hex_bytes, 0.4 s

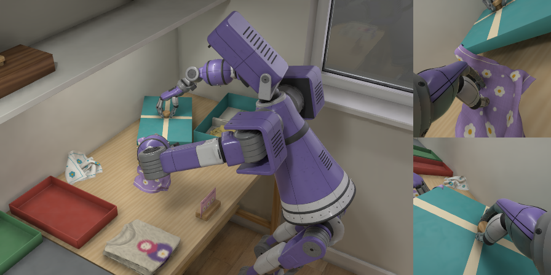R -180 1169 1942, -11 97 -21, -99 -11 -1, 19, tips 16 32 124, 21 67 126, 4 67 124, -12 61 121. L -235 1265 1670, -2 100 4, 54 4 -84, 28, tips 15 -27 124, 21 -69 125, 4 -69 125, -12 -69 121. Base. Camera 1281, 0 55 83, 100 0 0

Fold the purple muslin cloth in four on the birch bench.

7FE7FF7F7800800800F4F8008008008008008008008008008008008007F080D7BF82580181AA7D7FF8147FC8097FF8037F87F8800800800800800800800
